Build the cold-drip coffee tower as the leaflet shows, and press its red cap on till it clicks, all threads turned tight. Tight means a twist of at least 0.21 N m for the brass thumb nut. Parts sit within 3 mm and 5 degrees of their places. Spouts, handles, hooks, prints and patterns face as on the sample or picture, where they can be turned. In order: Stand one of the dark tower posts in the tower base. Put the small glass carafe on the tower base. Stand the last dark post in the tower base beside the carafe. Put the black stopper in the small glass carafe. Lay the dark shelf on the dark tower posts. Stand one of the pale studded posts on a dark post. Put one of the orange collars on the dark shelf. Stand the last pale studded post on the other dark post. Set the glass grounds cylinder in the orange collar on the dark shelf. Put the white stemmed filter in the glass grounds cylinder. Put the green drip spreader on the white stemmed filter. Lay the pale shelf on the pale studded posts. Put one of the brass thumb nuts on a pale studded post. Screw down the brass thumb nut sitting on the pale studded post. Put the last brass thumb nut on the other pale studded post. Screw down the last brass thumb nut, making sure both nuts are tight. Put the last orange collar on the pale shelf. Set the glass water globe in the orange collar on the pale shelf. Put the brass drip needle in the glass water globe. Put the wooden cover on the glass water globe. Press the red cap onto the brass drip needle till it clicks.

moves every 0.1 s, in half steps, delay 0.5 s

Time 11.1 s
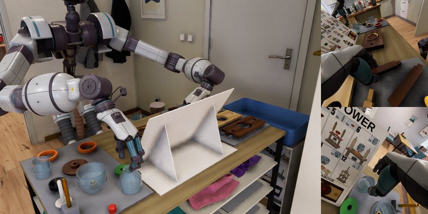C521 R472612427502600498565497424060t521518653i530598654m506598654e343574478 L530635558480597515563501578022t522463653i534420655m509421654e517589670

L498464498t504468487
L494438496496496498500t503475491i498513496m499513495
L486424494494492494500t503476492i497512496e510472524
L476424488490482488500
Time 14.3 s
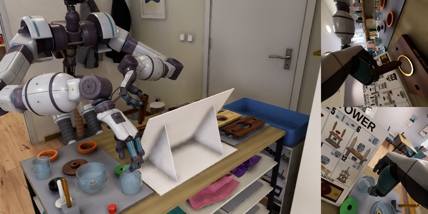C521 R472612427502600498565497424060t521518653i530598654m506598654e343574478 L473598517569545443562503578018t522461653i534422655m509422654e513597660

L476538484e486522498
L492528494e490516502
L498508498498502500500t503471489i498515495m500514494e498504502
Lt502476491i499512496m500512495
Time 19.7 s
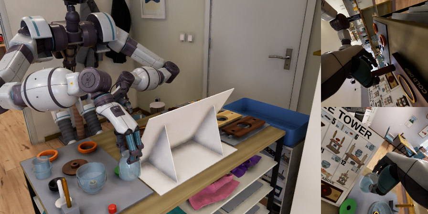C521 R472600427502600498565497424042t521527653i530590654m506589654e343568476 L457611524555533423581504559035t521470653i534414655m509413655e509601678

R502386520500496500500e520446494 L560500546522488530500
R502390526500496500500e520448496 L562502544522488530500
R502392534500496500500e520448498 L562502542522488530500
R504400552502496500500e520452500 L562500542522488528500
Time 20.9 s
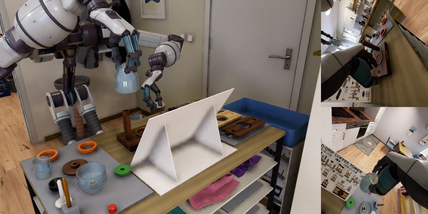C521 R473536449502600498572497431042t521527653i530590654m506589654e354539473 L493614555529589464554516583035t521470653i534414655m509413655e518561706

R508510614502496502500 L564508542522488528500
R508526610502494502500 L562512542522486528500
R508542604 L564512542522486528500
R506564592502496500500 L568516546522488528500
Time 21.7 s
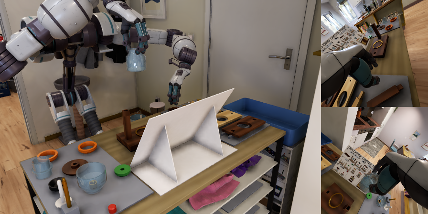C521 R476535493503600498576496435042t521527653i530590654m506589654e362540475 L517617573493600494534508594035t521470653i534414655m509413655e517554711

R500614522502494500500e480566506
R500610514e476564508
R500612510502496500500e474562508
R500614510500496500500e472562510
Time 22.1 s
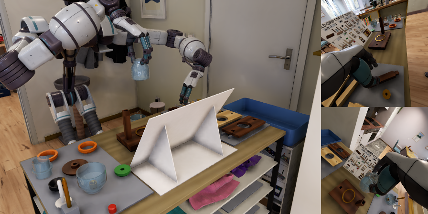C521 R477553511503600498578497438042t521527653i530590654m506589654e364552477 L530622583476597505527501596035t521470653i534414655m509413655e517556710

R500614508500496500500e472560510
R500608504e472556512 L502498500
R498606502500498500500t503515497i499489498e472554512
R500582502e478542512
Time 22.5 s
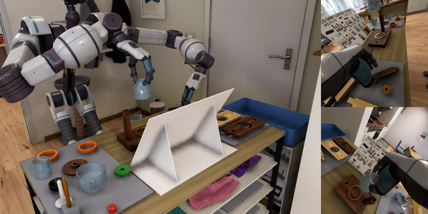C521 R477577515503600498580497440042t521527653i530590654m506589654e360566478 L531624583475597506526501596035t521470653i534414655m509413655e517556710

R498560502e484530508
R500530500
hold
hold
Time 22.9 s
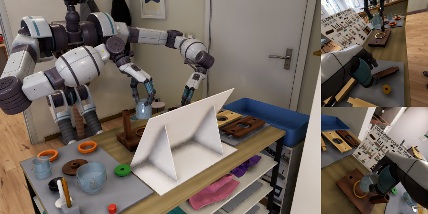C521 R477601516502600498581497442042t521527653i530590654m506589654e354578481 L531624584476597506526501596035t521470653i534414655m509413655e517556710

hold
hold
R500502500
R502508498
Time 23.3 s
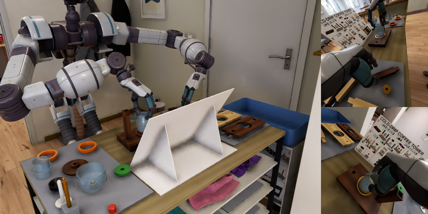C521 R477612517502600498582497442042t523527653i530590654m506589654e352582482 L531624584476597506526501596035t521470653i534414655m509413655e517556710

R502512498
R500510498
R500510500t500515497
R500510500
R500510500
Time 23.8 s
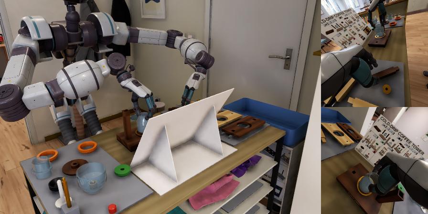C521 R478612516503600498582497442042t523527653i530590654m506589654e352582482 L531624584476597506526501596035t521470653i534414655m509413655e517556710

R498506500
hold
hold
hold
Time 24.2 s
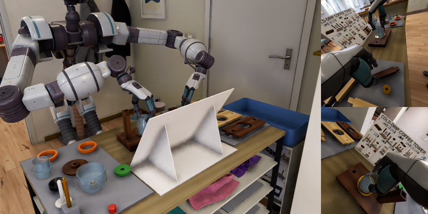C521 R478615516503600498582497443042t522527653i530590654m506589654e352583482 L531624583476597506526501596035t521470653i534414655m509413655e517556710

R500502500500498500500t501508499i500494499m500498499 L500514500
R500500500500496500500t500501500i500499500m500499500 L500528500
Rt500499500i500501500m500501500 L500538500
L502540498
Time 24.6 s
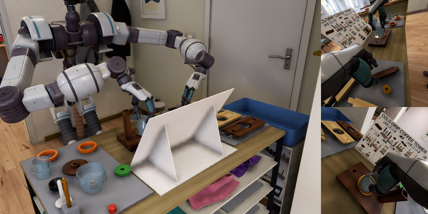C521 R478616516503600498582497443042t522527653i530590654m506589654e351584483 L531624584476597506526501596035t521470653i534414655m509413655e517556710

Rt500499500i500501500m500501500 L502538500
Ri500501500m500502500 L500530500t500499500i500502500m500502500
Rt500495500i500505500m500506500 L498516500t500496500i500505500m500505500
Rt500492500i500507500m500508500 L498508500i500505500m500505500
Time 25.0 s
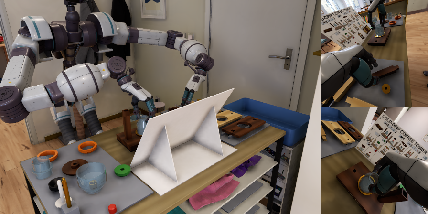C521 R477615516503600498583497444045t522525653i530591655m505589654e351584483 L531629583476597506527501596035t521470653i534414655m509413655e517558709

Rt500494500i500505500 Lt500496500i500506500m500505500
Ri500502500 Lt500497500i500506500m500505500
Lt500497500i500506500m500505500
Lt500497500i500503500m500505500
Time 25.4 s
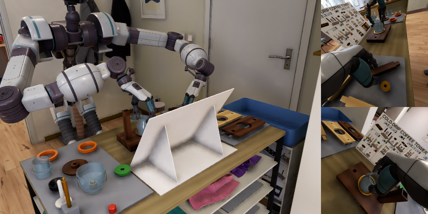C521 R478616516503600498583497444049t522524653i530594655m505593654e351584483 L531635583475597506527501596032t521469653i534416655m509416654e517560708

L500502500t500501500i500500499m500505500
Lt501494499i499505499m500502499
R500498500 L500500500t502479494i498512496m499508496
R500480500 L500488502t504466488i497517494m499513493
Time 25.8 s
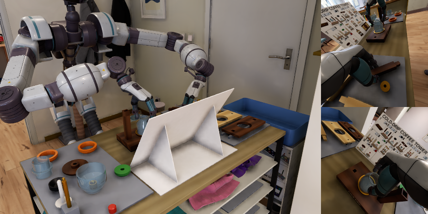C521 R477616516503600498583497444061t521518653i530599655m505599654e351584483 L531635583476597506526501596022t521465653i534423655m509422654e517560708

R500458498t500498500i500501500m500501500 L500468500t504464486i497518493m499515493
R494430492t500497500i500503500m500503500e506462486 L498444498496502496500t505464486i497519493m499516493
R482414480t500497500e496450480 L492430496494504492500
R466414458500504500500e472450478 L488428490488506482500
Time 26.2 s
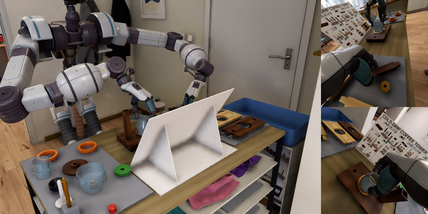C521 R477615516503600498583497444061t521518653i530599655m505599654e351584483 L531635583476597506526501596019t521464653i534425655m509424654e517560708

R452430440500506500500e450458478 L480436482482510476500t504465486
R442446426500506500500e432464480 L474448476480512472500
R436462420502506502500e422472484 L474458474480512472500
R434472416502508502500e416476488 L474462470480510472500
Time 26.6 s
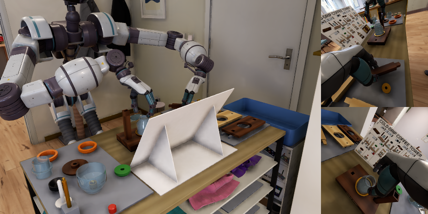C521 R477605515503600498583496444064t521516653i530600655m505600654e352580481 L531627583477597505527502596018t521463653i534425655m509424654e517558710

R432480414500508500500e412480492 L472468468480510472500
R432486414500506500500e410482496 L468472466478512472500
R430492414500506500500e412482502 L466476464478512472500
R430496412500506502500e416482506 L466478464478512472500
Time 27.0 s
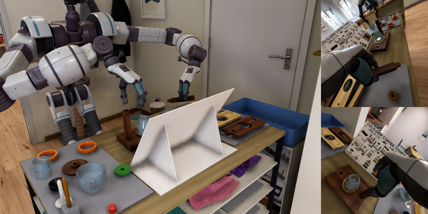C521 R464590500503600498580496440066t521515653i530601655m505601654e338569476 L527614578498600492536508593017t521463653i534425655m509424654e515552715

R432498412500508502500e418480506 L466484462480512472500
R432502414500508500500 L466486462480512472500
R432506414498508500500 L466488460480512472500
R432510414498506500500 L466486460478512472500e504506490
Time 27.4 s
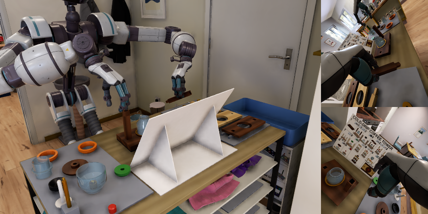C521 R450587482503600498577497437066t521515653i530601655m505601654e319565475 L521607570517596476545514588017t521463653i534425655m509424654e515550717

R432516414500506500500 L466490460478512472500
R432526414500506500500 L466492462478512472500
R436536418500508500500 L466496460480512472500
R440548424500508500500e448494518 L466496460480512470500
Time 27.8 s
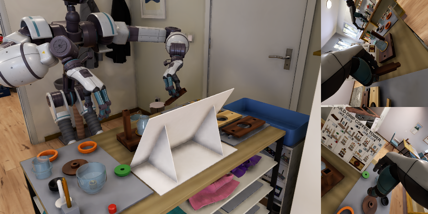C521 R436587463502600498574497433066t521515653i530601655m505601654e302562477 L515603562534586461556515582017t521463653i534425655m509424654e515552716

R444560428500508500500e454496518 L468496458478512470500
R450574438498506500500 L466498458478512472500
R460586450498506500500 L468498458480512472500
R470596464500506500500 L466504460480512470500
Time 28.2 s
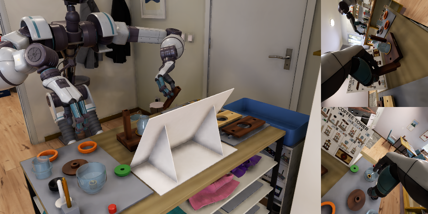C521 R421592446502600498571497429066t521515653i530601655m505601654e289561481 L508601552546570446566515574017t521462653i534425655m509424654e516556713

R482596476500504500500 L466506458478512470500
R492580488 L466514456478510472500
R498558496 L468524456482510476500
R500528500 L476534468488506484500
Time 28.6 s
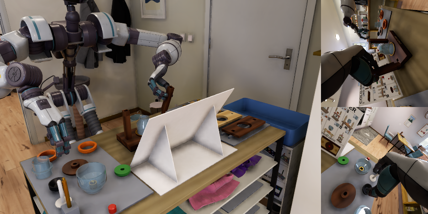C521 R411607432502600498567497426066t521515653i530601655m505601654e281561484 L502599543553551432574510566017t521462653i534425655m509424654e516565707

L488538482494502490500
L494526494
hold
hold
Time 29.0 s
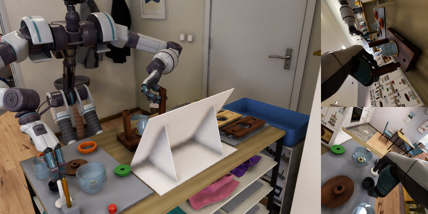C521 R408624429501600498566498425066t521515653i530601655m505601654e280567486 L495601533556529422581504559017t521462653i534425655m509424654e514580701

hold
R500502500
L502504500500502502500
L502510502
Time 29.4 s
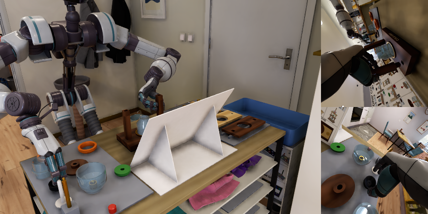C521 R408625429502600498566497425066t521515653i530601655m505601654e280567486 L493606531556524421581502558017t521462653i534425655m509424654e511587699

L502510502500502502500
L500508500
L500506500
L500510500
hold
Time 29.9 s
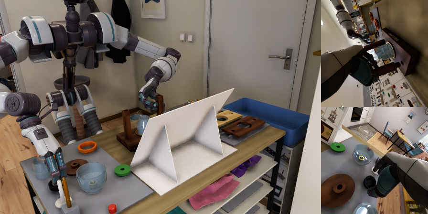C521 R408625429502600498566497425066t521515653i530601655m505601654e280567486 L493607531555525421582503558017t521462653i534425655m509424654e512586699

L500502500
hold
hold
L500506500
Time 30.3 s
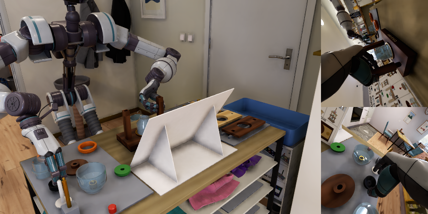C521 R408625429502600498566497425066t521515653i530601655m505601654e280567486 L493609531555525420582503557017t521462653i534425655m509424654e511587700

L500512500
L502516500
R500500500 L502516500
Re498492498 L502518500
L502520498502500502500
